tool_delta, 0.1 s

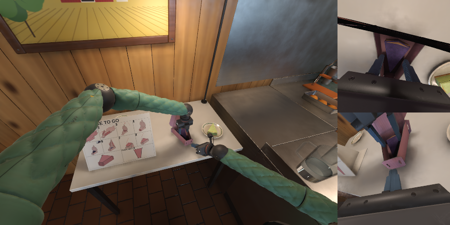R 165 771 525, -57 56 61, 82 29 50, 0. L 106 764 639, -1 100 0, 92 1 39, 52. Base. Camera 820, 0 67 74, 100 0 0

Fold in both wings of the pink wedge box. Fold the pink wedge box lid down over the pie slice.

R500500500 L501500458499500500517 B500500500
